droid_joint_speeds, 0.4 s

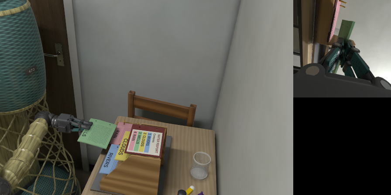R joints 46 25 62 131 -60 101 2, 417 86 114, 95 30 0, 0 1 100, 5. Torso joints 728. Camera 1123 -711 974, -37 75 -55, 88 47 5

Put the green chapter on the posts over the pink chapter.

[-0.06, -0.26, 0.34, -0.23, 0.22, -0.16, -0.14, 1.00, 0.001]
